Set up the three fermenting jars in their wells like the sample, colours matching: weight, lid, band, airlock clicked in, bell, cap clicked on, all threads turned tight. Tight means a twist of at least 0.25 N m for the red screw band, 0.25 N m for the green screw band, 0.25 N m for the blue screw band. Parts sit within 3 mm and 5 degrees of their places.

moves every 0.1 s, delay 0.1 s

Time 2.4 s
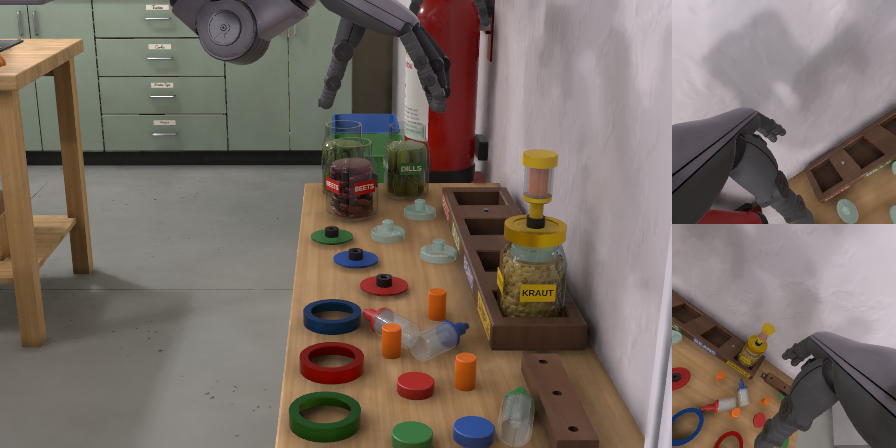C519 R512550500500600500600500500096t515488623i526605624m505606625r484606622l460602603e430458459 L544543624500600500400500500096t515512623i526395624m505394625r484394622l460398603e462547613

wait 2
Rr501490501l500498501
Rr504458494l505476507
Rr505437467l511447495
Rr504448447l512439467
Rr501477457l507461453
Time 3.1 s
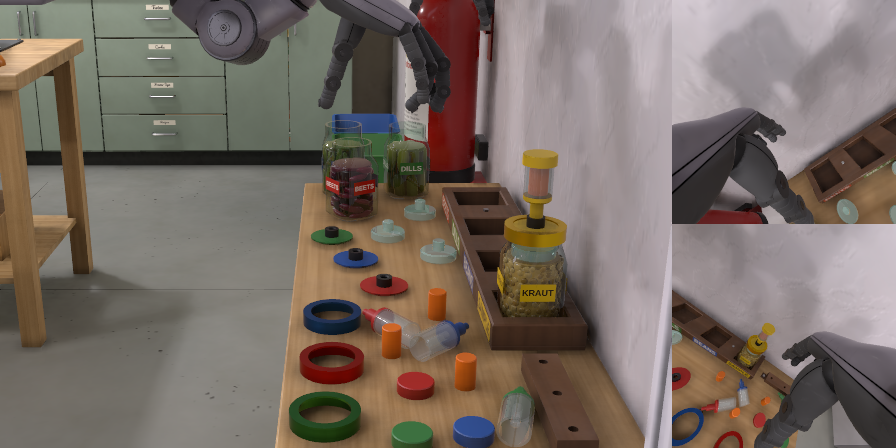C519 R512550500500600500600500500096t515488623i526605624m505606625r488563614l466575610e430458459 L544543624500600500400500500096t515512623i526395624m505394625r484394622l460398603e462547613

Rr500496478l502489465
Rr500499493l499502485
Rr500500495l500501494
R498505496501501498500t500503501i500497501m500496500 L496503508500498499500
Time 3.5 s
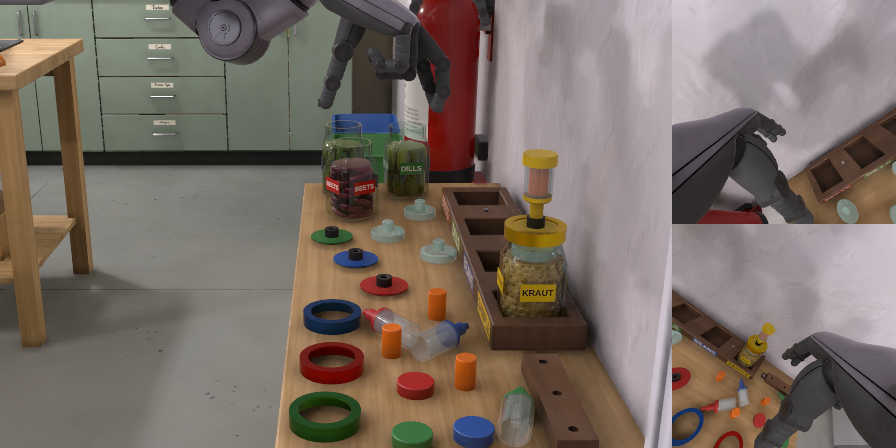C519 R512550500500600500600500500096t515488623i526605624m505606625r489539570l473538563e430458459 L544543624500600500400500500096t515512623i526395624m505394625r484394622l460398603e462547613

R494512490502502495500t500505501i500495501m500495500r500501498 L489508521501496498500
R487522484503504492500m500495500 L479516535502494497500
R482530479504508488500t500504501i500496500m500495500 L470521546503491497500
R478534477504512486500t500505501i500499500m500498500 L463525551504490498500
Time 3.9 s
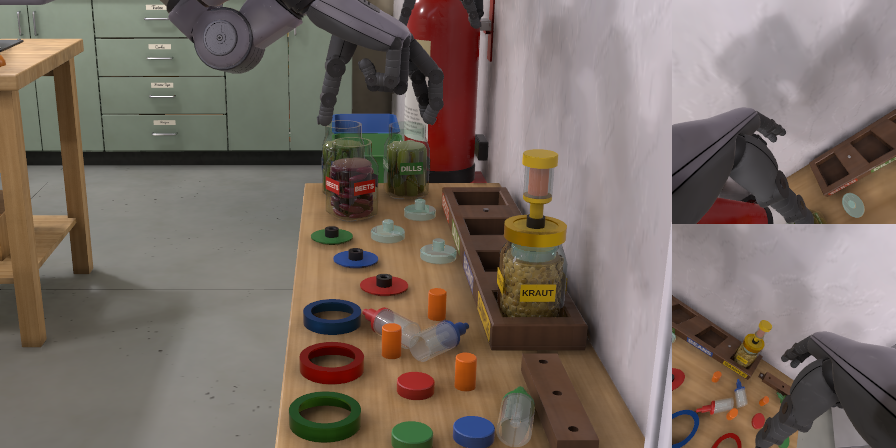C519 R511553497505600502600495498095t515492624i525601626m505602625r489540566l473537560e422472451 L541545630502600501400502496096t515512623i526395624m505394625r484394622l460398603e458553617

R473536477503516486500t500515502i500494501m500493500r500500498l500500498 L458528552506491499500
R471533480502517487500t500501500i500499500m500499500r500500499l500500499e432610514 L458527546507493500500
R472528485501517490500t500508501i500494501m500494500r500500499l500500499e438598529 L463524536507494502500
R474523489500517493500t500493499i500502499m500502500r500500501l500500501e451574534 L469520528506496503500
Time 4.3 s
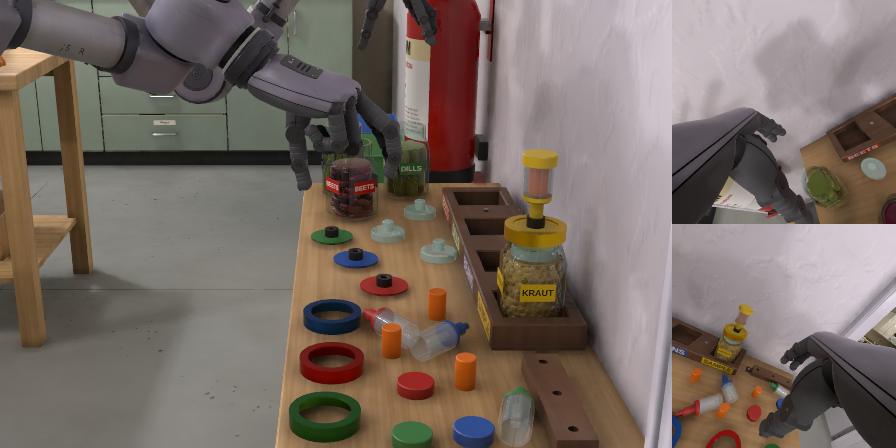C519 R502567488524597504595477479080t515501626i525597626m505597625r489540565l473537559e396516448 L526556651505600508402506484096t515512623i526395624m505394625r484394622l460398603e444567628

R475520490500517494500t500495499e460556536 L472519525506497503500
R467522492500520496500e457558549 L467522527507497505500
R458524494500524497500 L461526530508497507500
R456524496500525498500 L457529531509497509500
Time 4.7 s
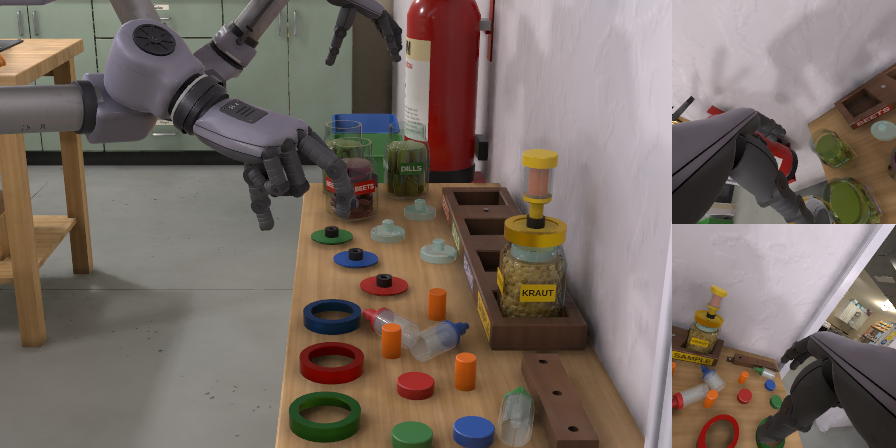C519 R490578482535594496582467453087t515496625i525598625m505598625r489540566l473537559e376543464 L510566665500598518403504478096t515512623i526395624m505394625r484394622l460398603e432575637

R460520498500523500500 L452535532510498512500
R469514500499517501500 L448538533511499515500
R484507501500509501500 L446539533511500517500
L446540531511500519500
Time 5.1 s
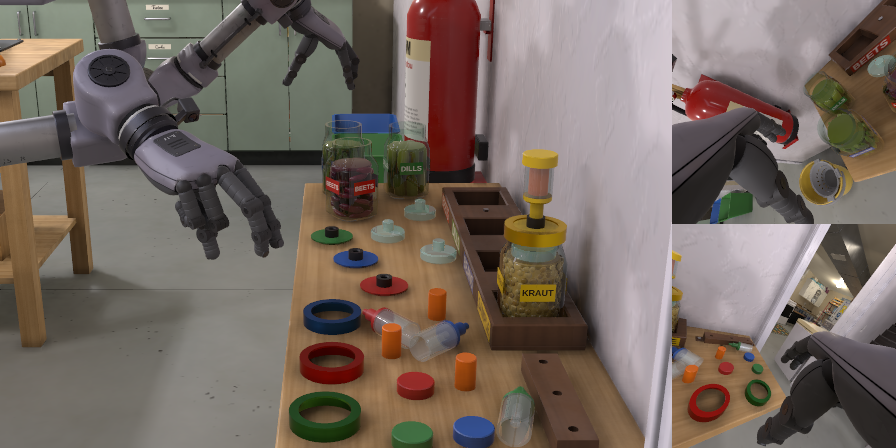C519 R473586481533593485563466430088t515495625i525598625m505598625r489540566l473537559e362561490 L489580679483594531404491475096t515512623i526395624m505394625r484394622l460398603e412580649

L446540529510500520500
L450535528509501519500
L459528523508501517500
L472519515505500512500
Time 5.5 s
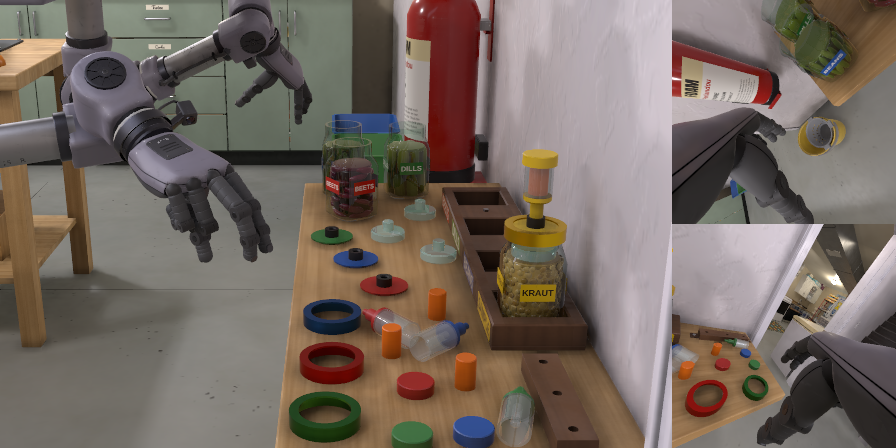C519 R472586481532593484562467429088t515495625i525598625m505598625r489540566l473537559e361562492 L466595692460580544409469473096t515512623i526395624m505394625r484394622l460398603e390579662

L487509507
hold
hold
R500500500
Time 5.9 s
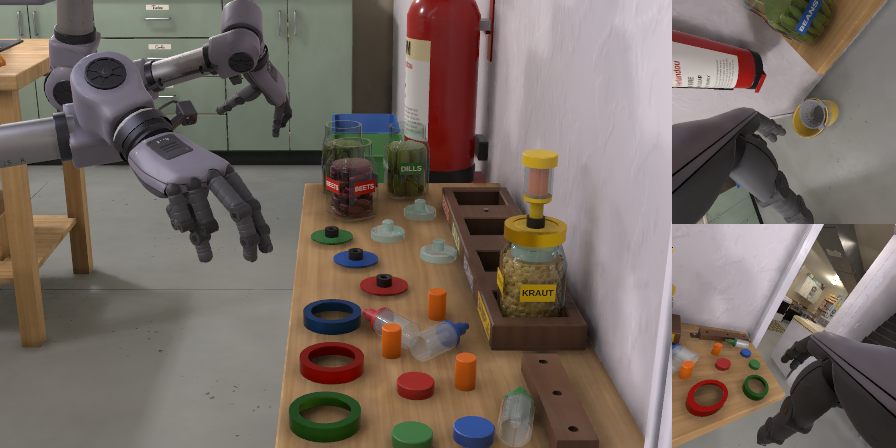C519 R472586481532593484562467429088t515495625i525598625m505598625r489540566l473537559e361562492 L458600696452573548413461471096t515512623i526395624m505394625r484394622l460398603e384577666

hold
hold
R500496500e500498503 L500496500e500497498
R500489500e500490503 L500489500e500489498
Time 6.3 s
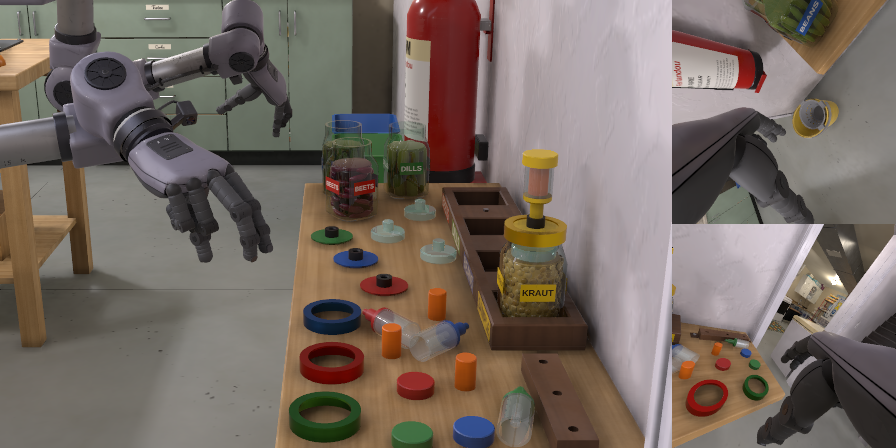C519 R472586481532593484562467429088t515495625i525598625m505598625r489540566l473537559e361562493 L458600696452573548413461471096t515512623i526395624m505394625r484394622l460398603e384577666

R500481500e500482501 L500481500e500481499
R500475500e501477498 L500475500e501478500
R500473499e501477496 L500473500e502478501
R500475500e501478498 L500475500e502479500
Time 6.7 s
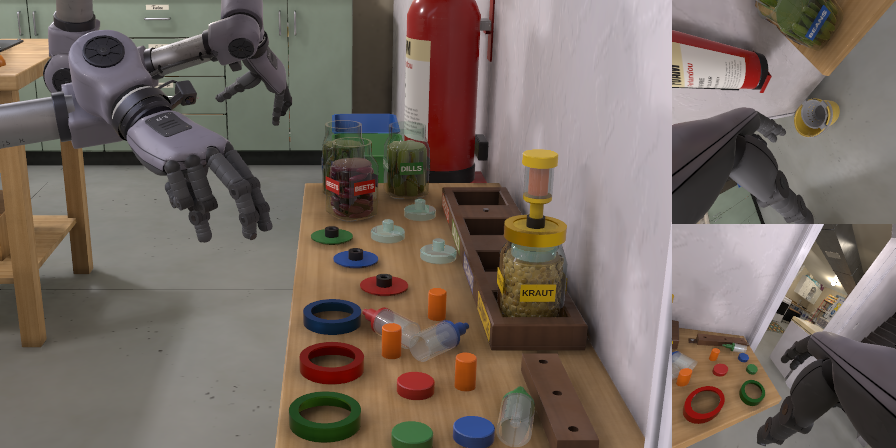C519 R472579481532593484562467429088t515495625i525598625m505598625r489540566l473537559e361555493 L458593696452573548413461471096t515512623i526395624m505394625r484394622l460398603e385570666

R500478500e500479501 L500479500e501479499
R500481500e499480503 L500482500e500479498
R500486499e498481506 L500486500e498480497
hold
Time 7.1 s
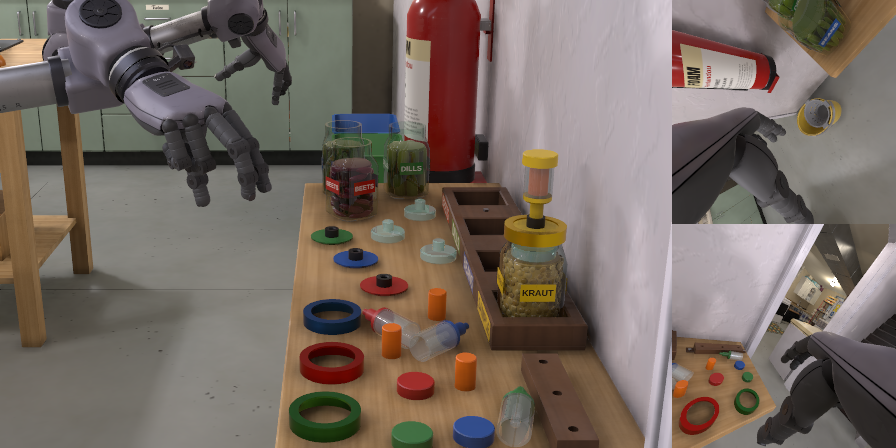C519 R472569481532593484562467429088t515495625i525598625m505598625r489540566l473537559e361546492 L458583696452573548413461471096t515512623i526395624m505394625r484394622l460398603e385561666

R500499500500500500500
hold
hold
hold
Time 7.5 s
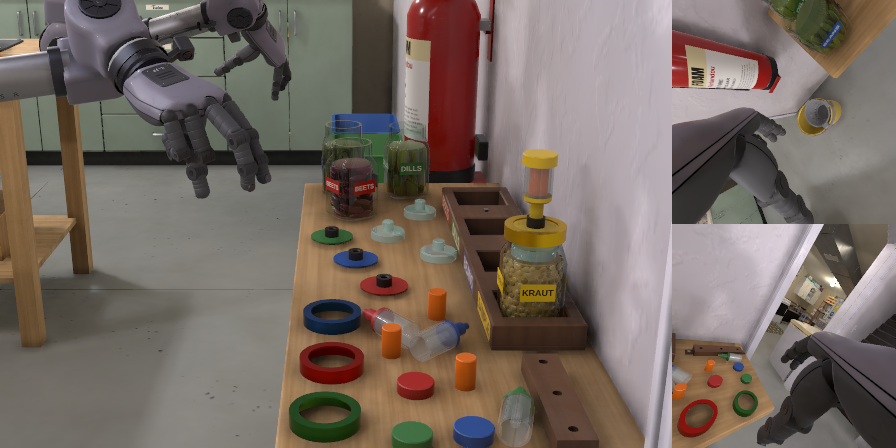C519 R472568481532593484562467429088t515495625i525598625m505598625r489540566l473537559e361543493 L458582696452573548413461471096t515512623i526395624m505394625r484394622l460398603e384558665

B500501501
R500500500 B501506505
B503516513
B504528523
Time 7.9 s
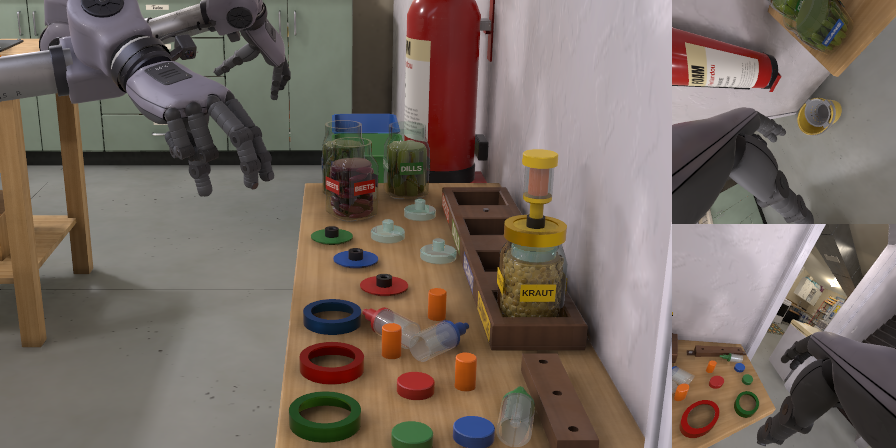C519 R473568482532593484562467429088t515495625i525598625m505598625r489540566l473537559e362543494 L458582697451574547413461471096t515512623i526395624m505394625r484394622l460398603e384558666

B505539532
B506548541
B507556547
B508562552
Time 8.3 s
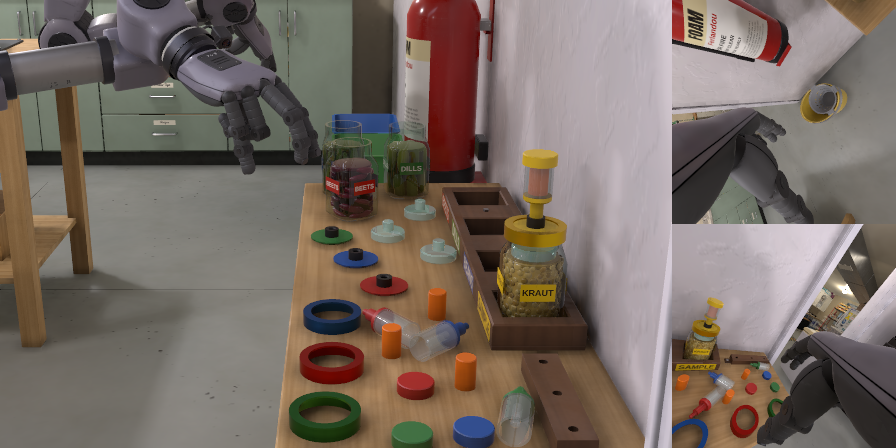C519 R485568509534593488569467436088t515495625i525598625m505598625r489540566l473537559e372543506 L448582721447574542416461462096t515512623i526395624m505394625r484394622l460398603e379558680

B508567556
B508569557
R499500500 B508569557
B508566555
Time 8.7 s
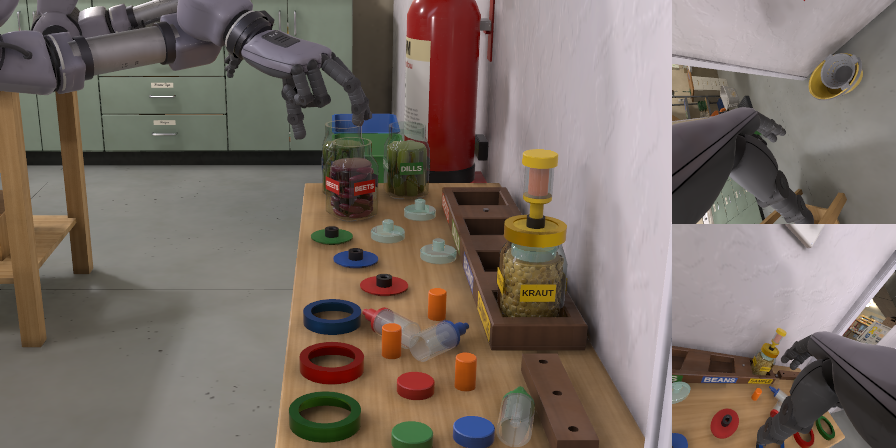C519 R499568554535593493578467448088t515495625i525598625m505598625r489540566l473537559e387544532 L428581757441574533423461449096t515512623i526395624m505394625r484394622l460398603e367558705

B507564554
B507558549
B506551543
B506541534
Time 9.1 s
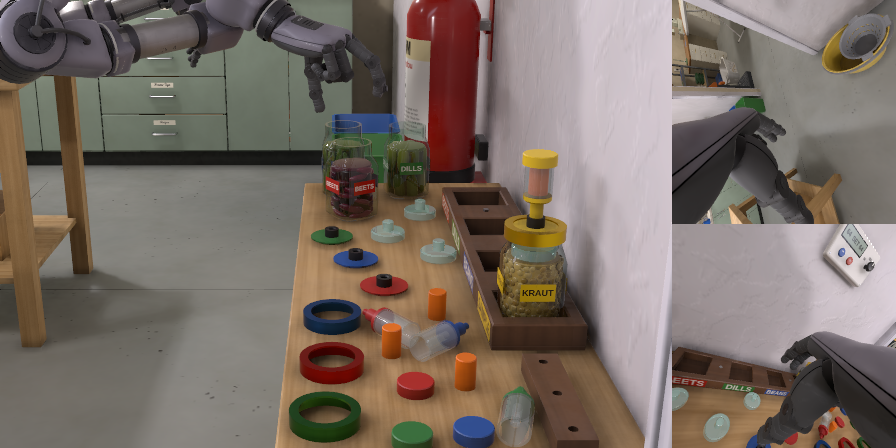C519 R505568596536593498585467460088t515495625i525598625m505598625r489540566l473537559e398544559 L405581787436574524432461438096t515512623i526395624m505394625r484394622l460398603e351558726

B505531526
B503520517
B501509508
hold
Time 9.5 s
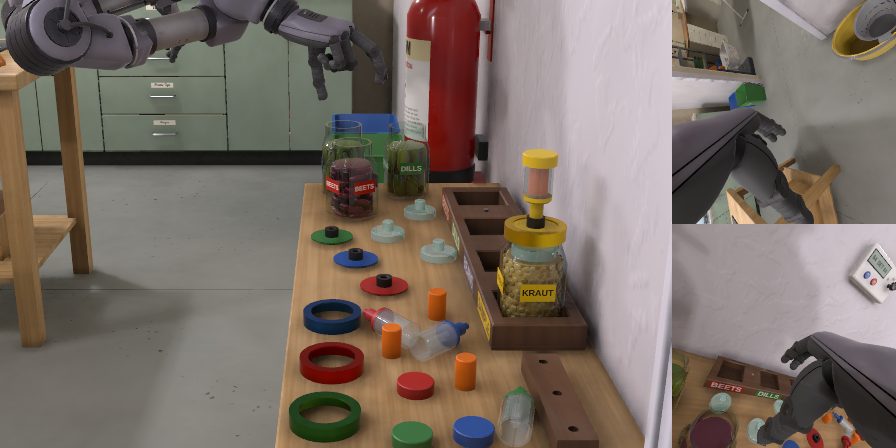C519 R506568616536593501588467466088t515495625i525598625m505598625r489540566l473537559e402544574 L393581799435574519436461433096t515512623i526395624m505394625r484394622l460398603e342558737

hold
hold
hold
R502513510499496507500
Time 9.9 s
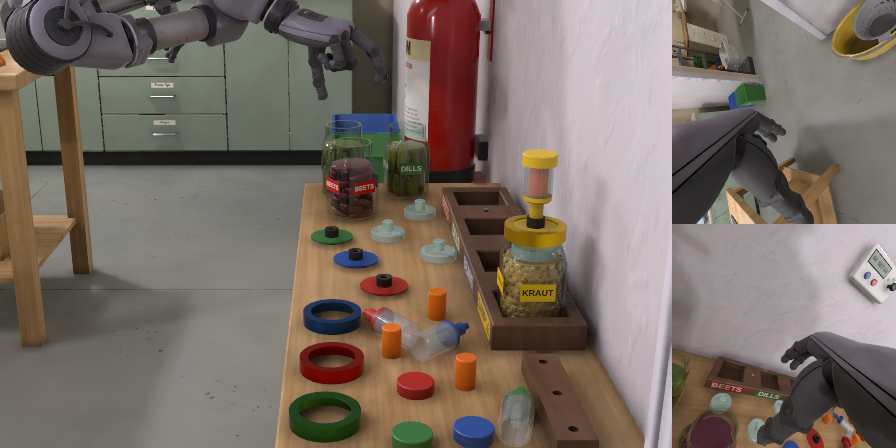C519 R506568615536593501588467466088t515495625i525598625m505598625r489540566l473537559e402543574 L393581799435574519436461433096t515512623i526395624m505394625r484394622l460398603e342558737

R504527520499492515500
R505536529498489519500
R505538528497488520500
R504531523498489517500
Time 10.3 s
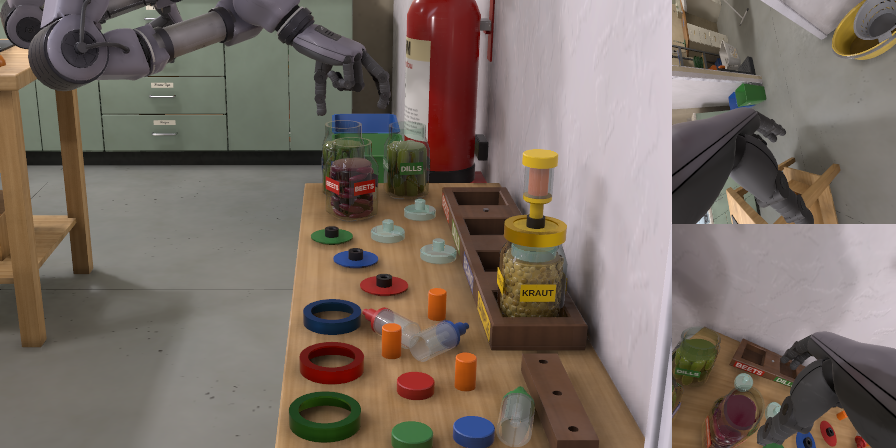C519 R506579624516599501596485477088t515495625i525598625m505598625r489540566l473537559e405552586 L393581799435573519436461433096t515512623i526395624m505394625r484394622l460398603e342558737

R503521515498492513500
R501511507499496507500
R500504502
hold
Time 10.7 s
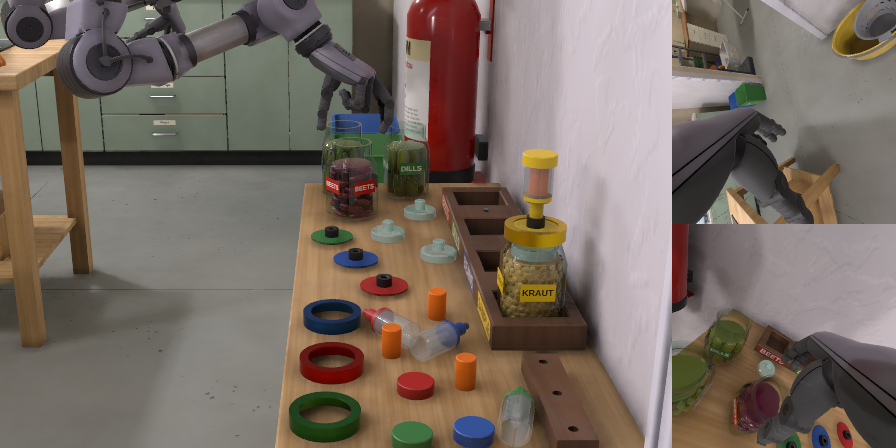C519 R507587630500600500599500487088t515495625i525598625m505598625r489540566l473537559e411557597 L393581799435573519436461433096t515512623i526395624m505394625r484394622l460398603e342558737

R500500499500500500500
R500501500t500501500i500497500m500498500
R499513500t500505500i499494500m500495500
R498524499t500508500i499491500m500491500
